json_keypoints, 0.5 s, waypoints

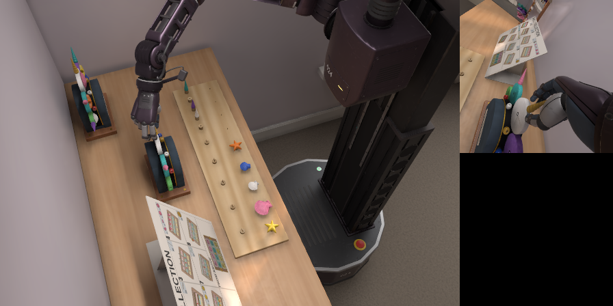R 591 -75 239, 2 2 -100, 52 86 3, 23, tips 12 21 104, 20 57 105, 4 57 104, -8 35 49, -18 34 45. Base. Camera 641 646 1215, -18 -51 -84, -94 34 0
{"arm": {"points": [588.7, -78.0, 359.3, 579.7, -93.5, 238.8, 601.9, -56.8, 240.0], "thumb": [12.2, 21.3, 104.1], "index": [20.4, 57.0, 105.2], "middle": [4.2, 56.6, 104.5], "ring": [-8.1, 34.9, 49.4], "little": [-18.3, 33.9, 44.8]}, "base": [0.0, 0.0, 0.000]}

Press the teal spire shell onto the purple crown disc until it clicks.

{"arm": {"points": [588.4, -78.1, 373.4, 579.6, -93.3, 252.8, 601.5, -57.2, 254.1], "thumb": [12.3, 22.1, 104.2], "index": [20.1, 57.0, 105.2], "middle": [5.2, 57.3, 105.3], "ring": [-8.0, 34.0, 54.5], "little": [-17.8, 32.8, 48.3]}, "base": [0.0, 0.0, -0.001]}
